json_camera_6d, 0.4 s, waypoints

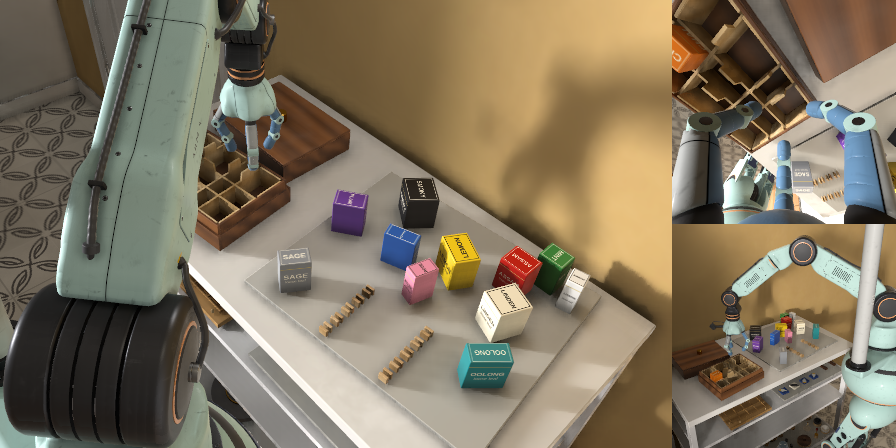R -152 -133 1119, -5 71 71, 94 27 -20, 58, tips 0 -37 147, 32 19 147, -32 18 146. Base. Camera 824, 5 -71 -71
{"arm": {"position": [-0.152, -0.133, 1.119], "rotation": [0.331, -0.656, 0.678, 0.942, 0.267, -0.202], "gripper": 0.058, "thumb": [0.000, -0.037, 0.147], "index": [0.032, 0.019, 0.147], "middle": [-0.032, 0.018, 0.146]}, "base": [0.000, 0.000, 0.000]}

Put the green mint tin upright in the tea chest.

{"arm": {"position": [-0.025, -0.095, 1.090], "rotation": [-0.078, -0.706, 0.704, 0.996, -0.027, 0.084], "gripper": 0.058, "thumb": [0.000, -0.037, 0.147], "index": [0.032, 0.019, 0.147], "middle": [-0.032, 0.019, 0.146]}, "base": [0.000, 0.000, 0.000]}
